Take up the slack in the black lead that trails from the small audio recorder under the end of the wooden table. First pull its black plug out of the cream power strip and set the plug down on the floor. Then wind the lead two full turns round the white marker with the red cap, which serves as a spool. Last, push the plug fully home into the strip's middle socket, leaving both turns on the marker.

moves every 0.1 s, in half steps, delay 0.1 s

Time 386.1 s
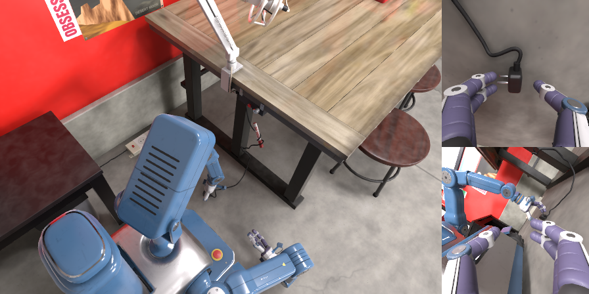C554 R544835365435483574531583546050t500466645i512533646m488533646e571764317 L488862433480598505476500403061t500540645i512461646m488461647e481728410

hold
Lt500495500i500505500m500505500
hold
Lt500495500i500505500m500505500
Lt500495500i500505500m500505500
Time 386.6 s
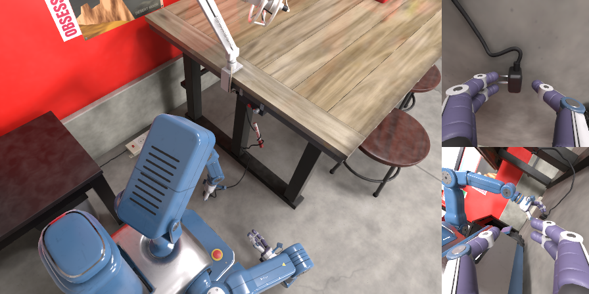C554 R544835365435483574531583546051t500465645i512533646m488534646e571764317 L488862433480598505476500403054t500536645i512465647m488465647e481728410

Lt500495500i500505500m500505500
Lt500495500i500505500m500505500
Lt500495500i500505500m500505500
Lt500495500i500505500m500505500
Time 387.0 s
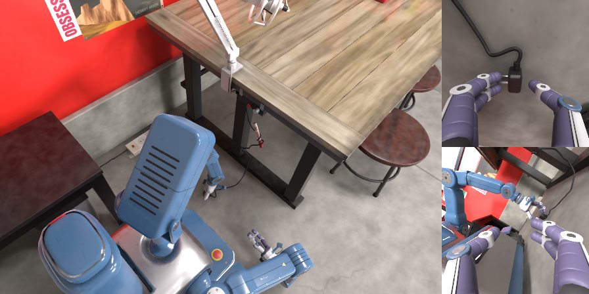C554 R544835365435483574531583546051t500465645i512533646m488534646e571764317 L488862433480598505476500403044t500530645i512470647m488470647e481728410

Lt500495500i500505500m500505500
Lt500495500i500505500m500505500
Lt500495500i500505500m500505500
Lt500495500i500505500m500505500
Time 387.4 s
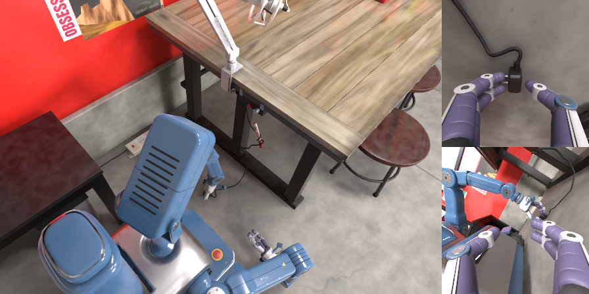C554 R544835365435483574531583546051t500465645i512533646m488534646e571764317 L488862433480598505476500403031t500524645i512476647m488476647e481728410

Lt500495500i500505500m500505500
Lt500495500i500505500m500505500
Lt500495500i500505500m500505500
Lt500501500i500501500m500505500
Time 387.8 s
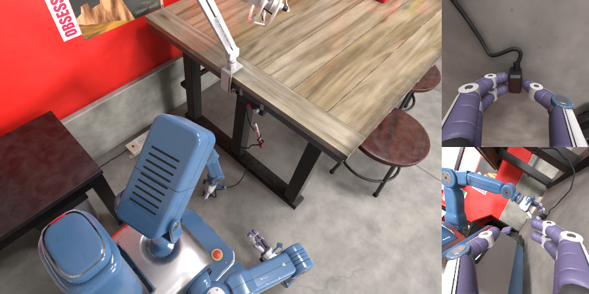C554 R544835365435483574531583546051t500465645i512533646m488534646e571764317 L488862433480598505476500403022t500519646i512480647m488481647e481728410

Lt500496499i500503499m500503499
Lt500488495i500509497m500508497
Lt500479491i500514495m500513495
Lt500478490i500516494m500515494
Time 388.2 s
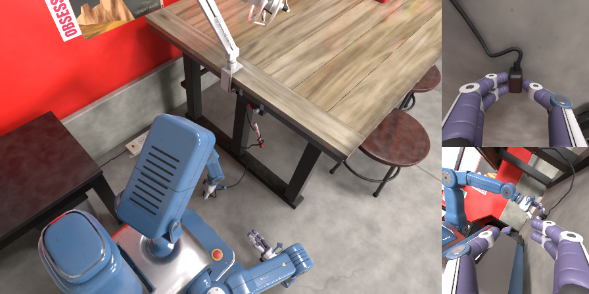C554 R544835365435483574531583546051t500465645i512533646m488534646e571764317 L488862433480598505476500403019t500518645i512481647m488482647e481728410

Li500517494m500516494
hold
hold
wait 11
L502486497495498496500
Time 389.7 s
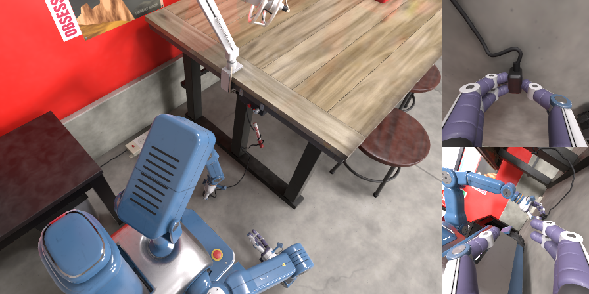C554 R544835365435483574531583546051t500465645i512533646m488534646e571764317 L488862433480598505476500403018t500517645i512482647m488482647e481728410

L505472494491496493500
L510462487486494489500
L513460483481492485500
L520466475478490483500
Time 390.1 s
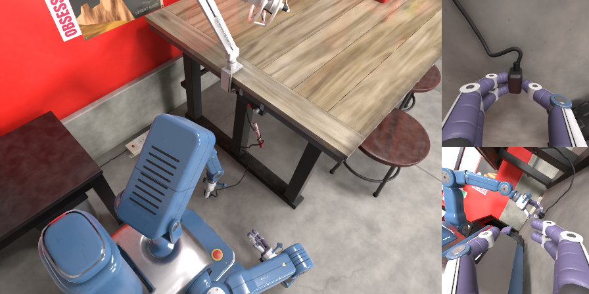C554 R544835365435483574531583546051t500465645i512533646m488534646e571764317 L491856430487599494480492402018t500517645i512482647m488482647e477721411

L522474469473490482500
L524478466473490479500
L524478466473490479500
L524476466475490480500
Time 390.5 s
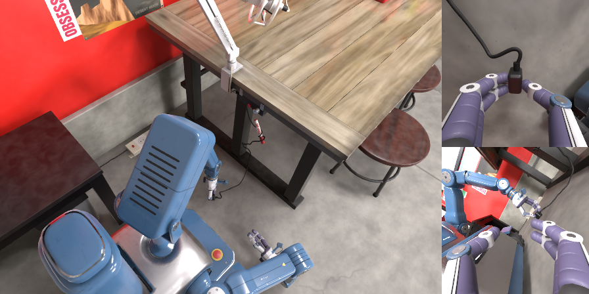C554 R544835365435483574531583546051t500465645i512533646m488534646e571764317 L496851423503597476485476404018t500517645i512482647m488482647e472718414

L524478466473488479500
L524478466473488479500
L524480466473490479500
L524480466473490479500
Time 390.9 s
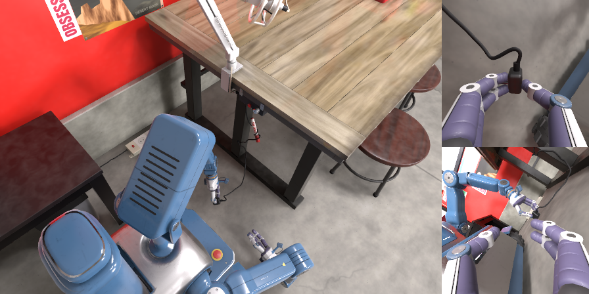C554 R544835365435483574531583546051t500465645i512533646m488534646e571764317 L502846415519589458488460409018t500517645i512482647m488482647e468718418

L523480464473488479500
L523482464475488480500
L524484463473490479500
L522488462473490479500
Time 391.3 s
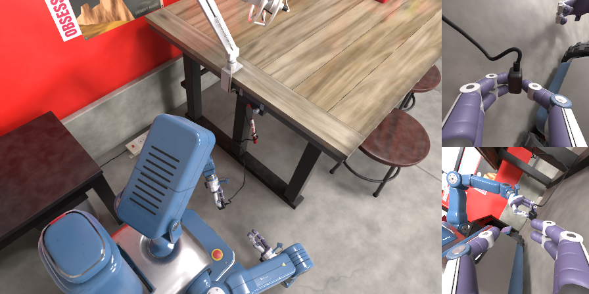C554 R544835365435483574531583546051t500465645i512533646m488534646e571764317 L508843407535576445488445417018t500517645i512482647m488482647e467721421

L522490462473490479500
L521490463475490480500
L521490463473488479500
L521490460473488479500
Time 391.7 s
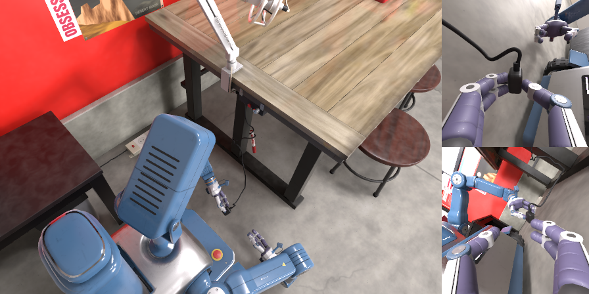C554 R544835365435483574531583546051t500465645i512533646m488534646e571764317 L513840399550558435485432428018t500517645i512482647m488482647e468727423

L521490460473488479500
L522490462475490480500
L522490462475490480500
L521490463475490480500
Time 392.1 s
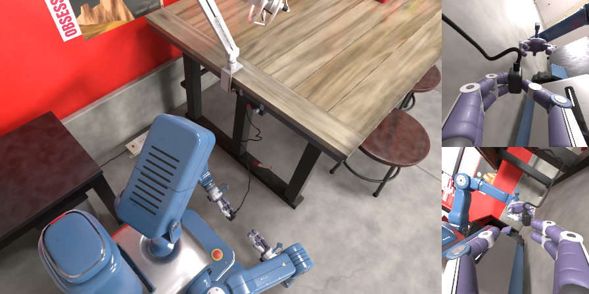C554 R544835365435483574531583546051t500465645i512533646m488534646e571764317 L518838392561540431480424439018t500517645i512482647m488482647e471734423

L520490465476490482500
L518492471479490484500
L514494473483492487500
L510494480487494490500t500481492i500518493m500517493
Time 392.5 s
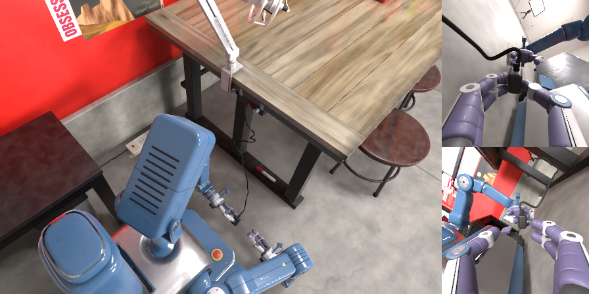C554 R544835365435483574531583546051t500465645i512533646m488534646e571764317 L523836385569520431474417450018t500517645i512482647m488482647e476742420

L507494488491496493500
L502496494
L500498497
hold
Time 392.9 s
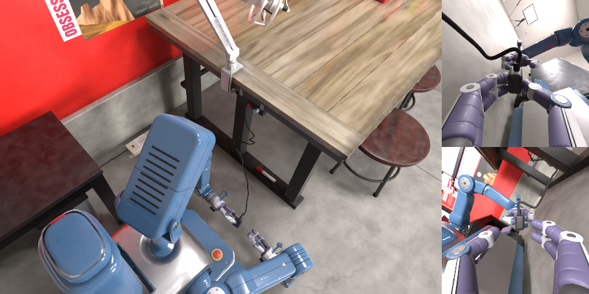C554 R544835365435483574531583546051t500465645i512533646m488534646e571764317 L524836383572513432472416454018t500517645i512482647m488483646e478746419

hold
hold
hold
hold
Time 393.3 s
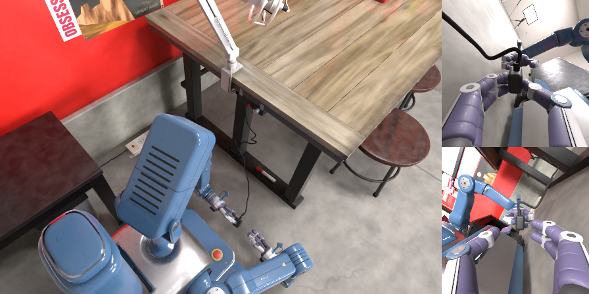C554 R544835365435483574531583546051t500465645i512533646m488534646e571764317 L524836383572513432472416454018t500517645i512482647m488483646e478747419

hold
hold
hold
R510486503498506499500
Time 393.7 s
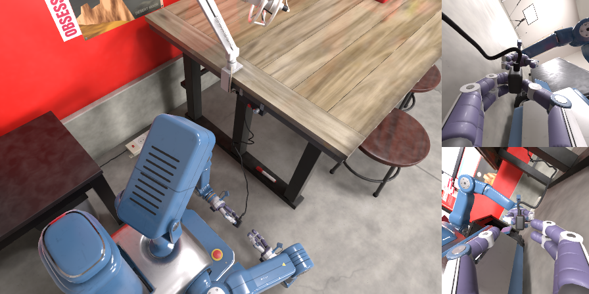C554 R544835365435483574531583546051t500465645i512533646m488534646e571764317 L524836383572513432472416454018t500517645i512482647m488483646e478746419

R524472506496512499500
R534456509491520498500
R540448511491524498500
R543442516490528497500
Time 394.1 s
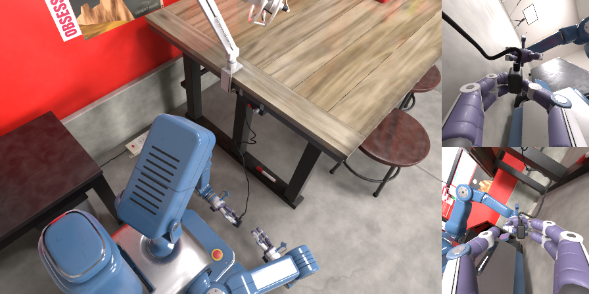C554 R549829367443487581536585539051t500465645i512533646m488534646e573757314 L524836383572513432472416454018t500517645i512482647m488483646e478747419

R540444521488530499500
R532444527488532499500
R525450530488532499500
R523452533490532497500
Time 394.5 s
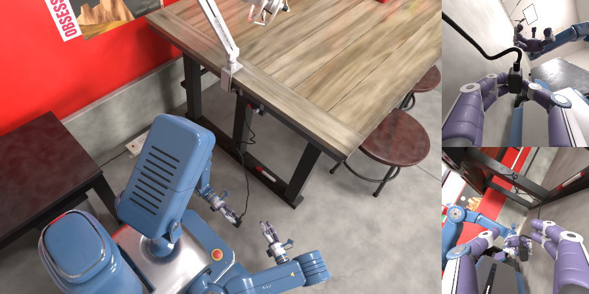C554 R558818372463495593544587522051t500465645i512533646m488534646e576742306 L524836383572513432472416454018t500517645i512482647m488483646e478747419

R521454534490532497500
R521454534487532497500
R521454534488532499500
R520454533488530499500
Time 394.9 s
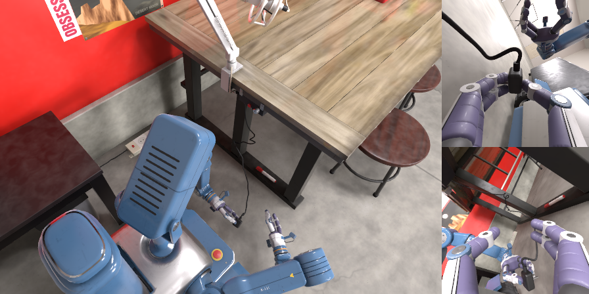C554 R563808380485504599549587503051t500465645i512533646m488534646e573728303 L524836383572513432472416454018t500517645i512482647m488483646e478747419

R520458530488530499500
R518462526491526498500
R514470521494522498500
R511476516496516499500
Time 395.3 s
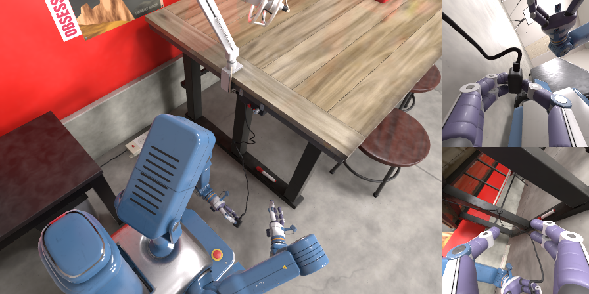C554 R568800387507512599549586486051t500465645i512533646m488534646e563713311 L524836383572513432472416454018t500517645i512482647m488483646e478747419

R507482511496512499500
R504490505
hold
hold
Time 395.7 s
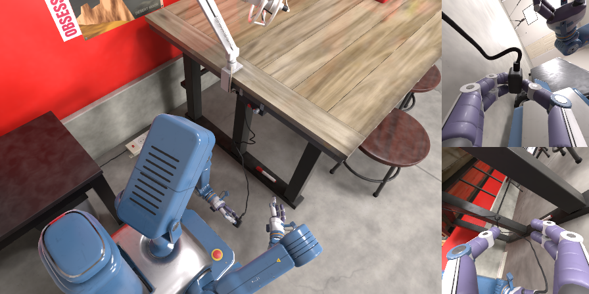C554 R569798388512514598548586482051t500465645i512533646m488534646e560709314 L524836383572513432472416454018t500517645i512482647m488483646e478746419

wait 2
R496506492503494500500
R491514485504488501500
R487524477508480503500
R485528473510474503500
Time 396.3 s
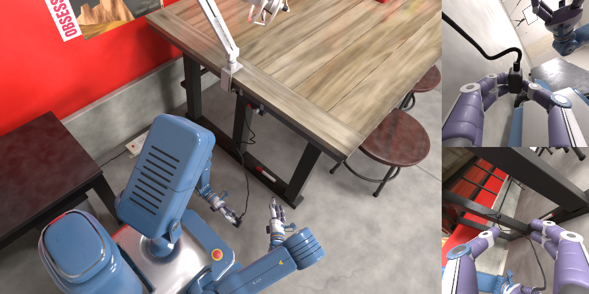C554 R568800387506512599549586486051t500465645i512533646m488534646e565715309 L524836383572513432472416454018t500517645i512482647m488483646e478746419

R484536468512472501500
R483540464512468501500
R481540465512468504500
R480540464512468504500
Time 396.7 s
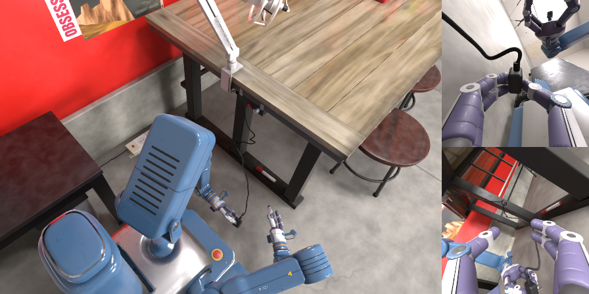C554 R564807381488504599549587502051t500465645i512533646m488534646e572725304 L524836383572513432472416454018t500517645i512482647m488483646e478746419

R478540463513466503500
R477542464512466501500
R469552468512468501500
R458562470512468504500
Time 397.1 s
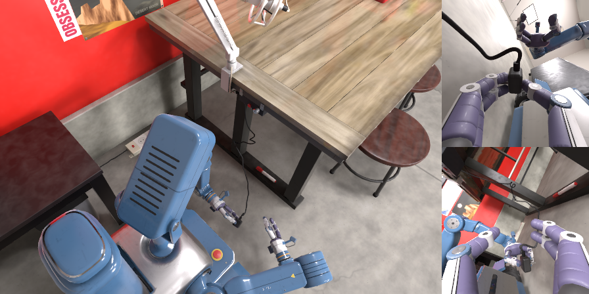C554 R560816373464495593543587521051t500465645i512533646m488534646e575738304 L524836383572513432472416454018t500517645i512482647m488483646e478746419

R449568471512468504500
R444572472512468501500
R441566485512474501500
R442552500509478502500
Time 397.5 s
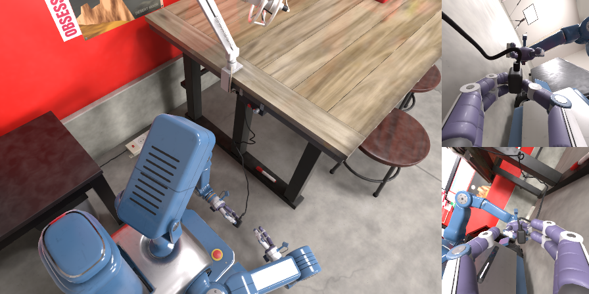C554 R549830366443486581534586539051t500465645i512533646m488534646e573757314 L524836383572513432472416454018t500517645i512482647m488483646e478746419

R447530520504486501500
R454510533
R467500533
R479498524
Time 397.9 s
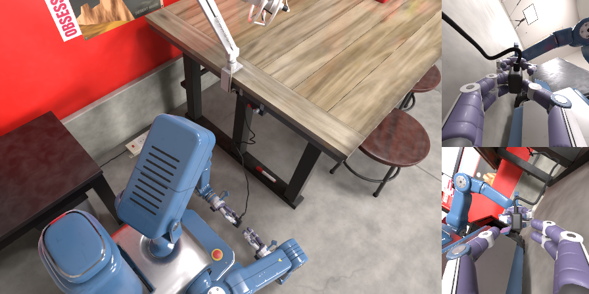C554 R536838370435482574528584546051t500465645i512533646m488534646e566767325 L524836383572513432472416454018t500517645i512482647m488483646e478746419

R487496513
hold
R500498500
hold
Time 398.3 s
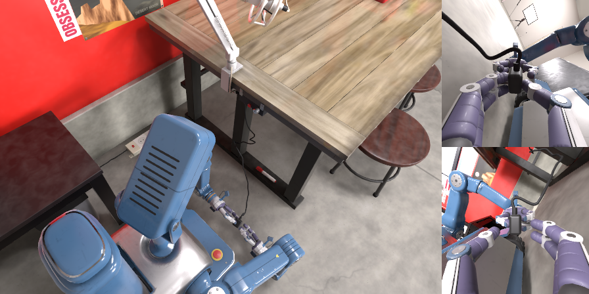C554 R534838373435482574529584546051t500465645i512533646m488534646e565767327 L524836383572513432472416454018t500517645i512482647m488483646e478746419

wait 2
R494496505t500505500i500495500m500495500
R487494513502500501500
R485494516i500495500
R486496515t500505500i500495500m500495500
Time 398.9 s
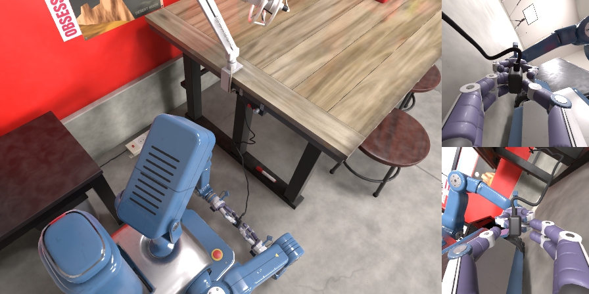C554 R533837375435481574528584546044t500469645i512530647m488530647e564767329 L524836383572513432472416454018t500517645i512482647m488483646e478746419

R490496510t500505500i500495500m500495500
R492496507i500495500m500495500
R496496505t500505500i500495500m500495500
Rt500504500i500495500m500495500
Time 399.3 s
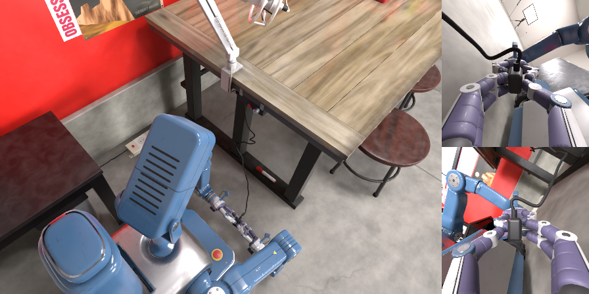C554 R531837377435481574528584546035t500473645i512525646m488526646e563766330 L524836383572513432472416454018t500517645i512482647m488483646e478746419

Rt500504500i500495500m500495500
Rt500504500i500495500m500495500
Rt500504500i500495500m500495500
Rt500504500i500495500m500495500
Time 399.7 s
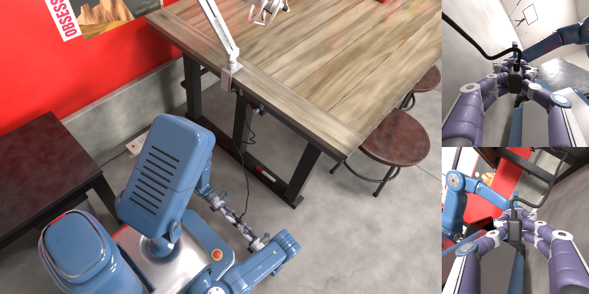C554 R531837377435481574528584546023t500479645i512519647m488519646e563766331 L524836383572513432472416454018t500517645i512482647m488483646e478746419

Rt500499500i500500499m500495500
Rt500503499i500497499m500498499
Rt500512496i500491497m500492497
Rt500520492i500485495m500487495
Rt500522491i500483494m500485494
